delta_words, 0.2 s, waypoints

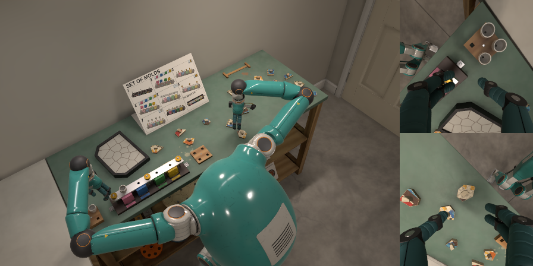R 105 1245 1116, 1 100 0, -19 0 -98, 67, tips 0 -43 145, 12 42 147, -12 42 147. L -529 1231 710, 2 100 0, -98 2 22, 42, tips 0 30 145, 12 -29 147, -12 -29 147. Base. Camera 1354, -6 76 64, 100 7 0

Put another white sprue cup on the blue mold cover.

R right 0 open 1t500500500i500500500m500500500 L left 41 down 23 near 20 ccw 1 tipleft 1 open 1t500501500i500500500m500500500 B500500500
